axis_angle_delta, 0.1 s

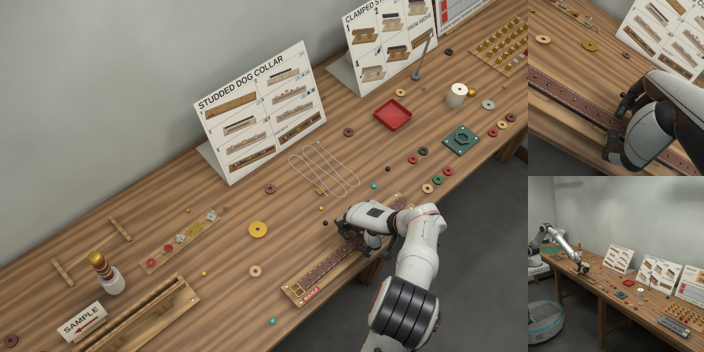R 384 -485 25, 0 14 -99, 100 1 1, 12, tips 25 42 155, 25 88 157, 9 64 90, -14 61 79, -32 59 72. Base. Camera 113 120 1361, 39 -36 -85, -68 -73 0

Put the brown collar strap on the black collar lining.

position: 0.0 0.0 -0.4; gripper: 0.0; thumb: 0.1 1.1 -0.4; index: 0.2 -0.9 -0.4; middle: 0.0 0.0 0.0; ring: 0.0 0.0 0.0; little: 0.1 0.0 0.1
base: 0.0 0.0 0.0
